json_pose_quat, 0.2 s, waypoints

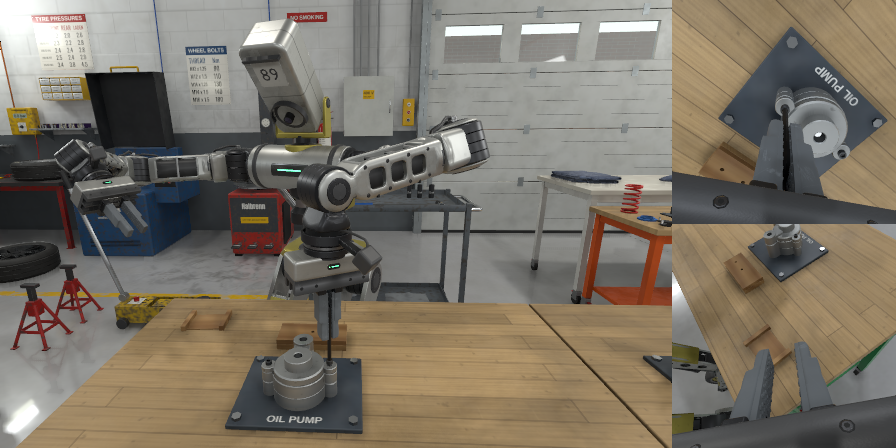R 470 -132 212, 0 77 -64, 100 0 0, 21. L 491 322 117, 0 0 -100, 79 -61 0, 5. Base. Camera 911 562 404, -85 -45 -26, -47 88 -1
{"right": {"position": [0.470, -0.132, 0.212], "rotation": [0.297, -0.642, -0.640, -0.300], "gripper": 0.021}, "left": {"position": [0.491, 0.322, 0.117], "rotation": [0.002, 0.897, 0.442, -0.001], "gripper": 0.005}, "base": [0.000, 0.000, 0.000]}

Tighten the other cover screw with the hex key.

{"right": {"position": [0.469, -0.131, 0.212], "rotation": [0.293, -0.643, -0.641, -0.299]}, "left": {"position": [0.488, 0.324, 0.115], "rotation": [0.000, 1.000, 0.011, 0.000], "gripper": 0.000}}
